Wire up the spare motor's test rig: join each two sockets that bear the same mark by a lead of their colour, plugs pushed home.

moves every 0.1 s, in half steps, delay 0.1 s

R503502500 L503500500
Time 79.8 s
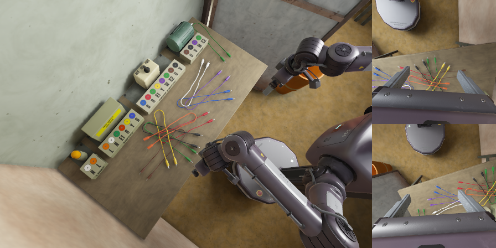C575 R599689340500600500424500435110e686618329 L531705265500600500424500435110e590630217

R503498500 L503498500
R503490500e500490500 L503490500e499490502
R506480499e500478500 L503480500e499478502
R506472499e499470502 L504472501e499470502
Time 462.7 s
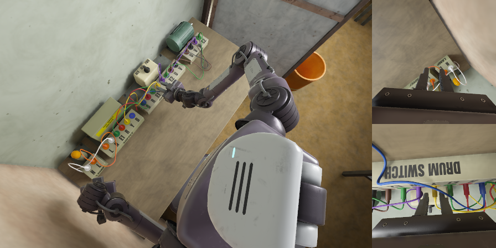C575 R481758369430548553441503419024e571665356 L431724243483598512403485483023e511700189

R583458468491488476500
R593460468482480471500
R596472470480474467500
R595488474481470463500
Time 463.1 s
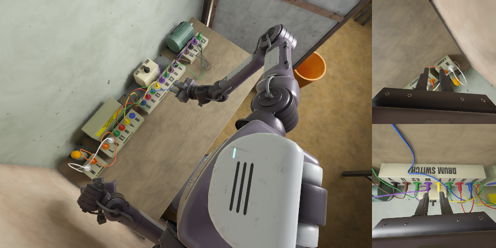C575 R501749362436567538454506412024e591646359 L431724243483598512403485483023e511700189

R591504484487470455500
R583516493496472449500
R576526500501474446500
R572532505504474445500
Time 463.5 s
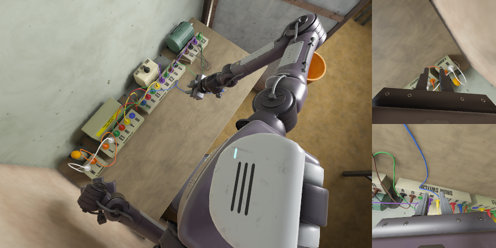C575 R519752360459588523477515404024e601636357 L431724243483598512403485483023e511700189

R570532508504474445500
R569530512502476444506e457508520
R569524518501480443500
R571518522498482440500
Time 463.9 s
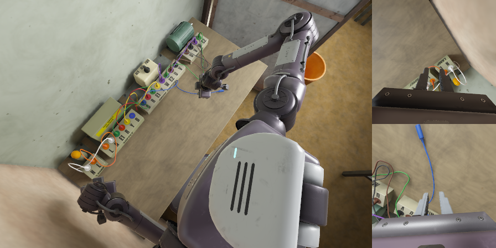C575 R534758363494598521503521402024e593638360 L431724243483598512403485483023e511700189

R571506526495492441500
R570496531492500441500
R563504523490498447500
R554518511486494456500
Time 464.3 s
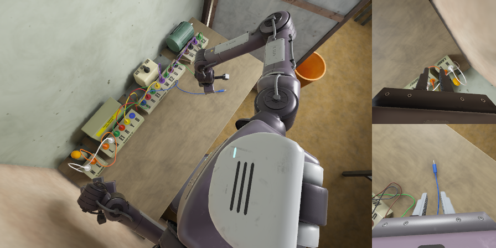C575 R549759369534593516516511402030e578643364 L431724243483598512403485483023e511700189

R540524503487494467500
R524520498490496480500
R512512497496498489500
hold
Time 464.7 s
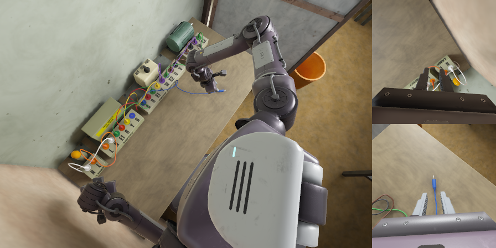C575 R555763369549587510520500402030e570648363 L431724243483598512403485483023e511700189

hold
hold
R507510500
R519518502
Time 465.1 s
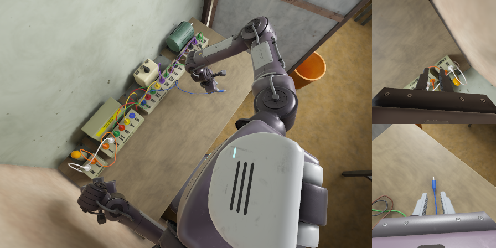C575 R556763370549586510520500402030e569648363 L431724243483598512403485483023e511700189

R530530503
R536540505500502500500e501506498
R532544504e498514496
R525544504e495522494
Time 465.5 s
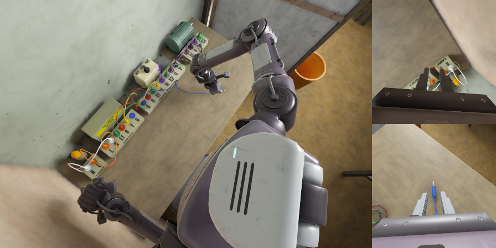C575 R562771371549586510519500402030e570651363 L431724243483598512403485483023e511700189

R516538499
R506526499
R503512500
R501504498
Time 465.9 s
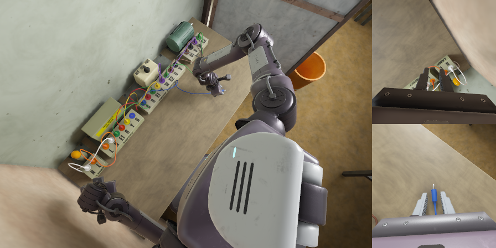C575 R565777371549586510519500402030e568654361 L431724243483598512403485483023e511700189

hold
R501500498500500500470
hold
hold
R500502497
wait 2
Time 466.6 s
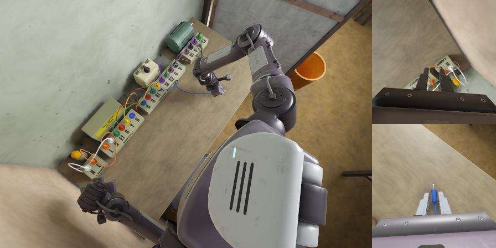C575 R565777371550586510519500402012e568654361 L431724243483598512403485483023e511700189

hold
hold
R500484497502500501500
R494464495502502504500
R479446491505504514500
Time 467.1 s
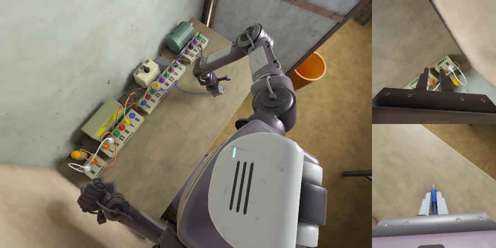C575 R564774371549587510519501402012e571652362 L431724243483598512403485483023e511700189

R461434482509506522500
R437438467512508534500
R417450457512510544500
R408460452511510548500
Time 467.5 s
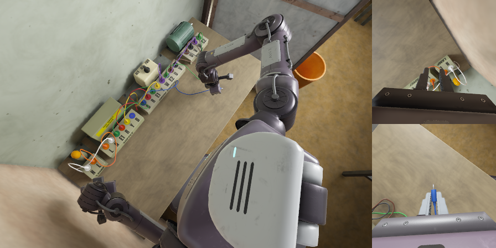C575 R553761366530594514513511401012e585642362 L431724243483598512403485483023e511700189

R405466450511508548500
R406468448511508548500
R404468447514508548500e519488495
R404466444519508545500
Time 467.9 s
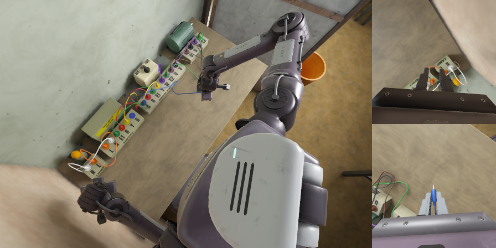C575 R532753355495597522500522402012e592638361 L431724243483598512403485483023e511700189

R404464442522510540500
R404470442522512537500
R398476445519514537500
R395484450514518538500e417542510
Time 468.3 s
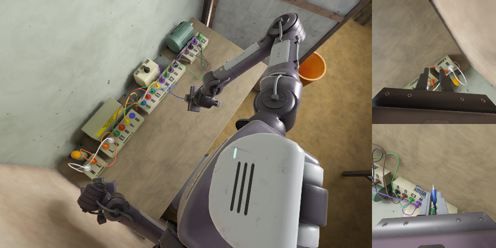C575 R510745343470587538483534408012e583645362 L431724243483598512403485483023e511700189

R394494454505520539500e394536507
R390500459500520540500
R390504463496520542500
R387506467493518542500
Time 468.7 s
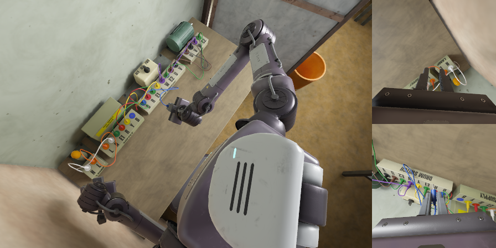C575 R486744333452574547458528413012e559653362 L431724243483598512403485483023e511700189

R386508471491516541500
R385512480492512540500e405526463
R384516487498508536500e407526454
R396528498500504530500
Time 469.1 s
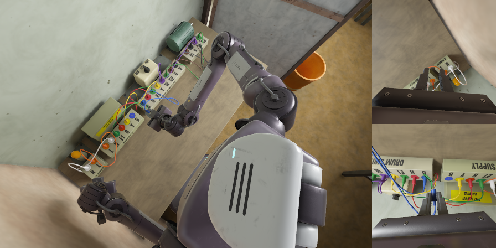C575 R461746328437560550443508418012e537660353 L431724243483598512403485483023e511700189

R420542506500502520500
R452542511500500510500
R478536509499500504500
R495522504
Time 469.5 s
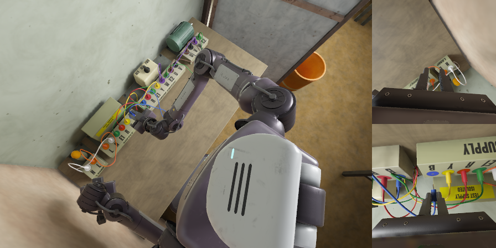C575 R445754329431551551441500419012e531668345 L430724243483598512403485483023e511700189

R502510501
hold
hold
hold
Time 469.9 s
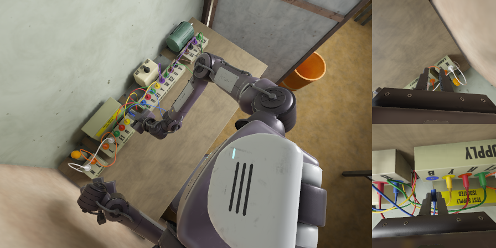C575 R444756329431551551441500419012e531668344 L431724243483598512403485483023e511700189

hold
R503506500503500500500
R503514500
R501516498
R501514498
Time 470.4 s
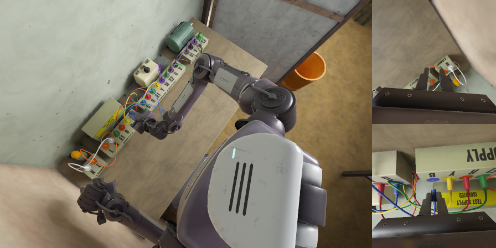C575 R444757329431551551441501419012e531670343 L431724243483598512403485483023e511700189

R502514497
R503514500
R503514500
R503516500
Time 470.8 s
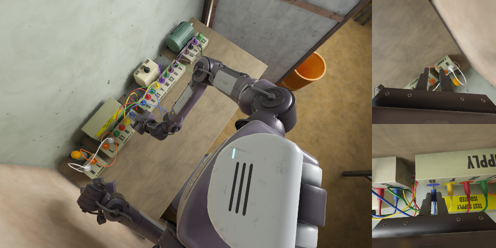C575 R444760329431550551441501419012e530671341 L431724243483598512403485483023e511700189

R504520498
R505520496
R505524496e496506492
R505526496
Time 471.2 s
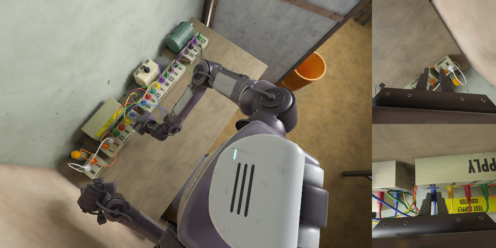C575 R444762329430549552441501420012e529673339 L431724243483598512403485483023e511700189

R505520496
hold
R504512498
R503504500
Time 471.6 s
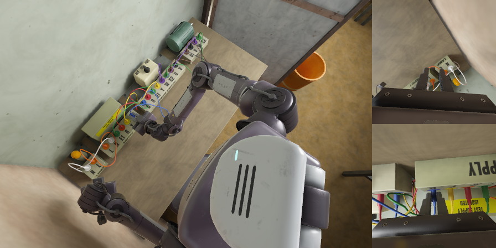C575 R444763329430548552440500420012e529673339 L431724243483598512403485483023e511700189

R501500498
R501496498
hold
hold
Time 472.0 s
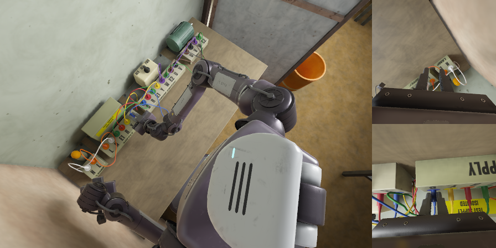C575 R444763329431551551441501419012e530672341 L430724243483598512403485483023e511700189

R501496498500500503512
hold
hold
hold
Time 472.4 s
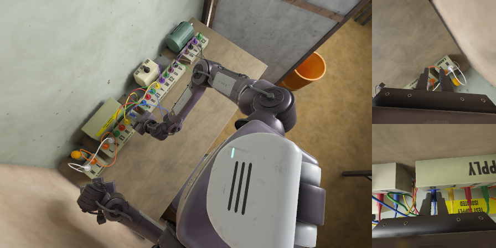C575 R444763329431551551441501419012e530672340 L431724243483598512403485483023e511700189

hold
hold
R501496498502500501500
hold
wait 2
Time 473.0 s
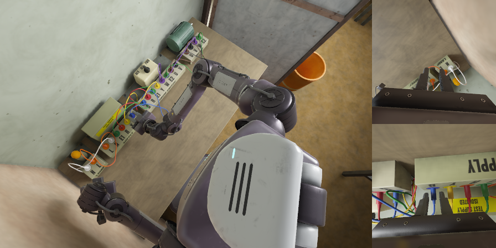C575 R444762329430550551441501419024e530672341 L431724243483598512403485483023e511700189

R506502499
R512496494
R523486487498500499500
R539474475498500496500
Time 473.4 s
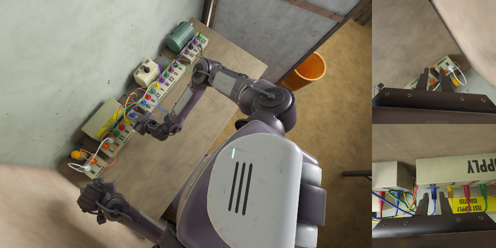C575 R447760328431551551441501419024e531671342 L431725243483598512403485483023e511700189

R555466467495500494500e508470529
R573464460493500490500e516464535
R586462457488500486506e526468538
R594464456486500482500e541474539
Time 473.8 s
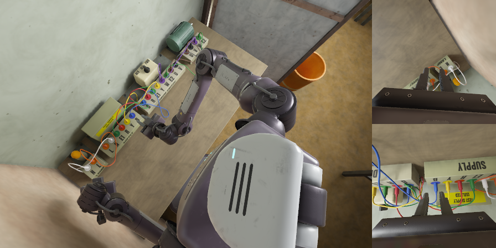C575 R462752319435559547441500419024e534664349 L431725243483598512403485483023e511700189

R594466459486502479500e552480534
R585474462485502481500
R573482467488500483500
R554488476493500487500
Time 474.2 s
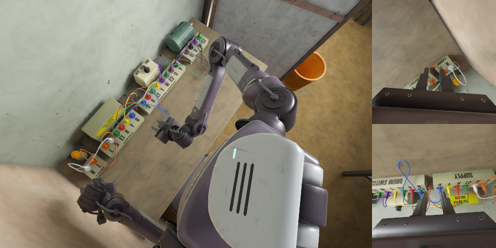C575 R481746311445573540441500419030e546661356 L431724243483598512403485483023e511700189

R534492485493500492500
R519498492
R505500496498500499500
hold
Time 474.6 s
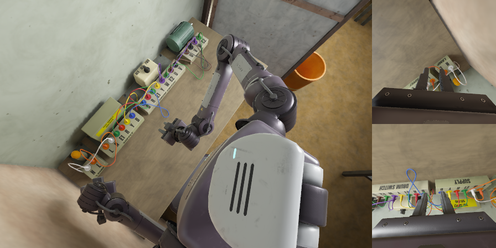C575 R485744309448576538441500419030e551661357 L431724243483598512403485483023e511700189

hold
R508502506498504503500
R515502517494510505500
R521502526491514506500
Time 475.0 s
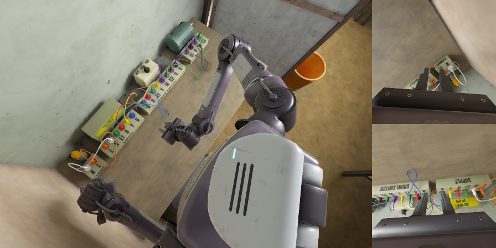C575 R486744311448576538438497421030e552660358 L431724243483598512403485483023e511700189

R525502529488518509500
R523500525491516508500
R515500519494510505500
R508502509498506503500
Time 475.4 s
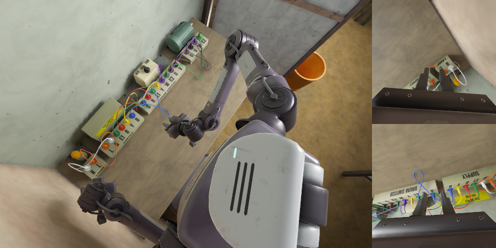C575 R491744317448577538430488429030e559658360 L431724243483598512403485483023e511700189

R504502501499502502500
hold
hold
hold
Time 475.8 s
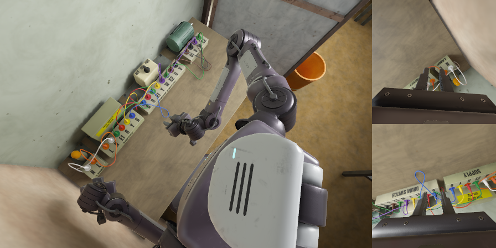C575 R491744317448577538430487430030e559658360 L431724243483598512403485483023e511700189

hold
hold
hold
hold
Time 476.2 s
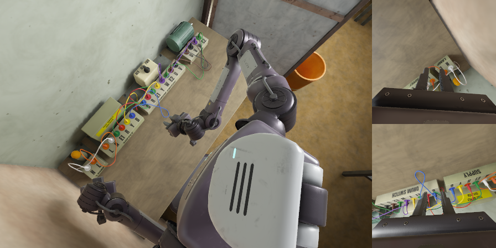C575 R491744317448577538430487430030e559658360 L431724243483598512403485483023e511700189

hold
hold
hold
hold
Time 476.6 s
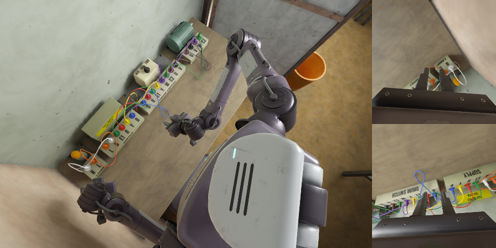C575 R491744317448577538430487430030e559658360 L431724243483598512403485483023e511700189

done
